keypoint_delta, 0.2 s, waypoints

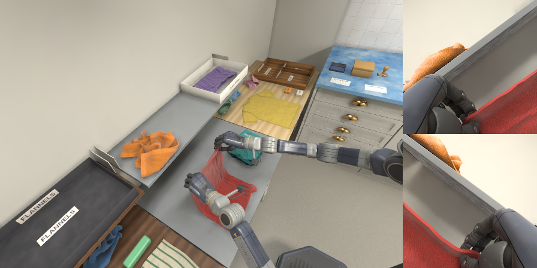R 21 734 625, -67 71 22, -67 -71 21, 1, tips 16 40 123, 21 56 125, 4 55 125, -12 49 120, -28 53 109. L -93 735 449, -47 71 52, 47 71 -53, 0, tips 16 -40 123, 21 -55 125, 4 -54 124, -12 -50 121, -27 -52 110. Base. Camera 978, -6 71 70, 100 8 0

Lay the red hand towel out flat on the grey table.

R482505511498499501504506499t501510497i499492497m500499498l500500500 L483506511501502500501502500t500490496i500508497m500502499r500500500l500500500 B500500500
